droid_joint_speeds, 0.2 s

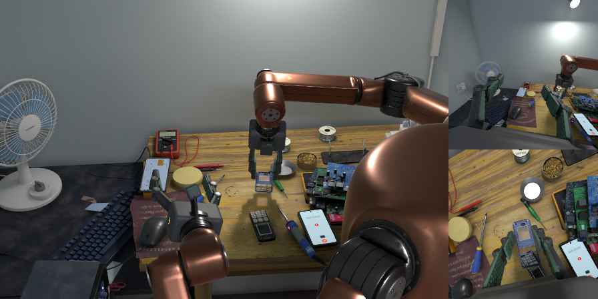R joints 65 47 -50 86 -121 97 97, 644 -210 89, 19 -17 -97, -78 -62 -4, 46. L joints 5 46 18 134 -107 45 -24, 524 211 361, 81 -58 -7, -58 -77 -27, 97. Torso joints 340. Camera -336 994 1230, 56 -60 -57, -74 -67 -2

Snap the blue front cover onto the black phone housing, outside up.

[-0.06, 0.10, 0.38, -0.13, 0.65, 0.02, -0.24, 0.72, 0.21, 0.04, -0.09, 0.06, 0.01, 0.10, 0.15, 0.54, 0.000]
